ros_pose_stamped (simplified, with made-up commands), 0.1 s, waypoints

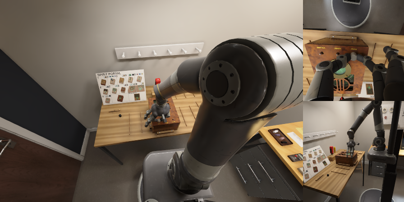R 385 61 164, -1 1 -100, -6 100 1, 13, tips 0 -19 174, 30 95 176, 0 17 177, -30 94 176. Base. Head -5 50. Camera 16 150 823, 63 -6 -77, -9 -100 0
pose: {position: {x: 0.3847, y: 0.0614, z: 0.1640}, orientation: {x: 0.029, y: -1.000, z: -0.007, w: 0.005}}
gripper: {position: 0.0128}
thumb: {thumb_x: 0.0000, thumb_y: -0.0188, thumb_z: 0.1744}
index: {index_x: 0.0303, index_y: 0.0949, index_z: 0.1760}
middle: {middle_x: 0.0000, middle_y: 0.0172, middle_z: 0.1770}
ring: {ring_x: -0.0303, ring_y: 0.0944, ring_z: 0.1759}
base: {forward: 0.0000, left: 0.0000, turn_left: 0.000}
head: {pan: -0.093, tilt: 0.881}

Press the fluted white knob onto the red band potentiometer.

pose: {position: {x: 0.3850, y: 0.0614, z: 0.1625}, orientation: {x: 0.029, y: -1.000, z: -0.011, w: 0.000}}
gripper: {position: 0.0000}
thumb: {thumb_x: 0.0000, thumb_y: 0.0170, thumb_z: 0.1538}
index: {index_x: 0.0303, index_y: 0.0948, index_z: 0.1761}
middle: {middle_x: 0.0000, middle_y: -0.0358, middle_z: 0.1390}
ring: {ring_x: -0.0303, ring_y: 0.0945, ring_z: 0.1758}
base: {forward: -0.0010, left: 0.0000, turn_left: 0.000}
head: {pan: -0.094, tilt: 0.881}
